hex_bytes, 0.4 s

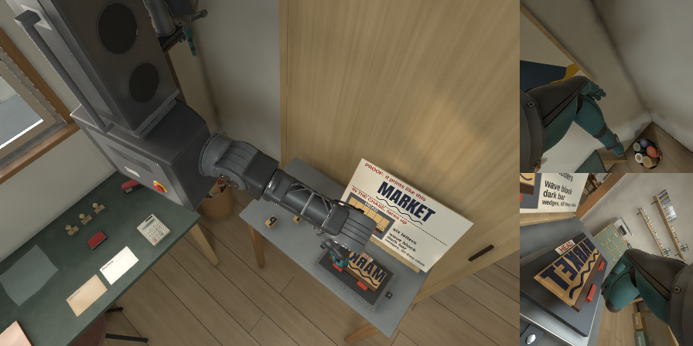R 223 1227 354, -3 93 -37, 77 -21 -60, 0, tips 24 46 82, 17 50 125, 6 43 78, -10 40 68. L -341 774 1117, 2 100 1, 51 0 -86, 96, tips 15 12 123, 21 -106 124, 4 -106 125, -13 -107 122. Base. Camera 1300, -5 84 54, 100 6 0

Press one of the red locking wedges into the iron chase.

8407DF8D97FC8047F3FFF7F27F27E87F87ED7FF7FF8007E9800800800800800800800800800000800800800800800800800800800800800800800800800
